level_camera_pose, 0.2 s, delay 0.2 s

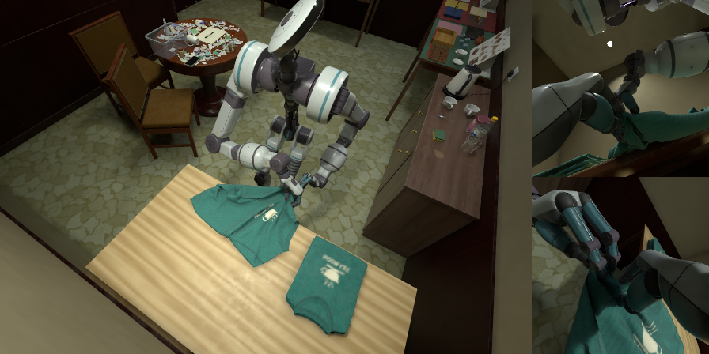R 188 1195 654, -16 95 -27, 84 -1 -54, 3, tips 15 47 152, 34 65 153, 6 74 156. L 233 1177 721, -70 0 -71, 0 100 -1, 0, tips 13 -48 153, 31 -60 153, 8 -67 156. Base. Camera 2012, 4 83 56, 100 -5 0
R547799413484595473584499446003t500500500i500500500m500500500 L558794430430500429500600499000t500500500i500500500m500500500 B500500500

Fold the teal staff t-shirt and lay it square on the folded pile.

R550797417484595473585499447000t511536483i495480490m501483492 L561794434430500429500600499000t513459480i498520489m500516492
